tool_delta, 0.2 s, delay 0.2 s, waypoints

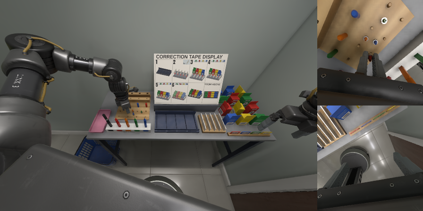R 478 387 198, 0 100 0, 96 0 -27, 110. L -198 537 419, 0 100 1, 42 0 -91, 13. Camera 597, 0 76 65, 100 0 0

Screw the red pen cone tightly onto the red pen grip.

R499500500500500500500 L487514464499499480488
